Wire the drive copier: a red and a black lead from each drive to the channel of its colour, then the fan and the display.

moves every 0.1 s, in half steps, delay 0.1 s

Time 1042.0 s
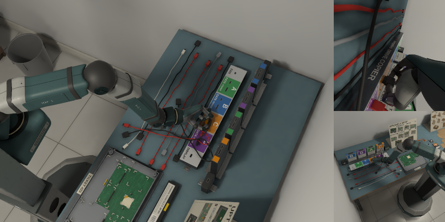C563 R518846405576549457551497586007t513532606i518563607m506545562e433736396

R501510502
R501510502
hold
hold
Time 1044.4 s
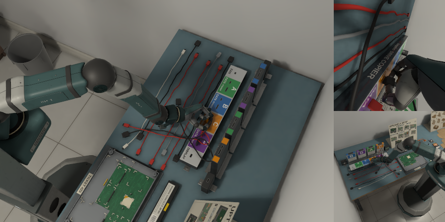C563 R518846406572553455548509587008t513531606i518564608m506545562e432732397

hold
Ri501496498
Rt503503499m500500501
hold
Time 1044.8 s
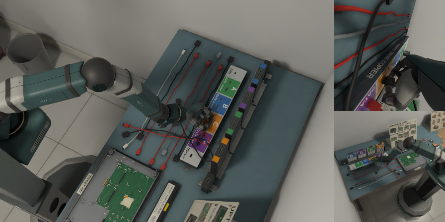C563 R518846406571554455548510587008t513531606i518564608m506545563e432732397

R497502499503502501500
R497500499506504501500
R497498499506504501500
R497498502506504501500m500500501
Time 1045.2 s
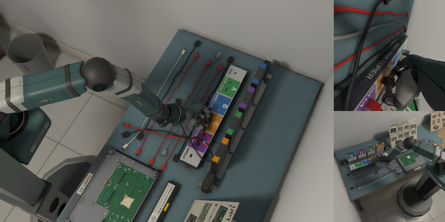C563 R518846406570556455549508587008t513531606i518564608m506545563e432731397

R497498502504502502500
hold
hold
R501490506502500499500t503505498i500495498
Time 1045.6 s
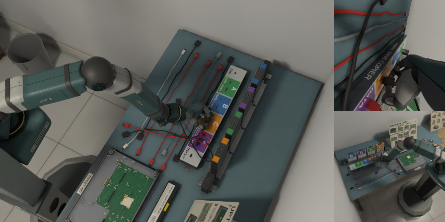C563 R517846406569557455550507586008t513531607i518564608m506545564e432730397

R505478516505500497500t503509496i501491496m500499501
R515480535509498492500t502511495i501489495
R522490550511498488500t501508497i501493497m500500499
R522498555511496488500t501506498i501495498m500501498
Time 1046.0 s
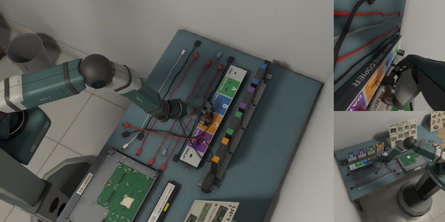C563 R520842413572556459549500587007t514531606i518563608m506544565e432731399

R518498548510496489500
R507498531507498493500t501506497
hold
R499500503
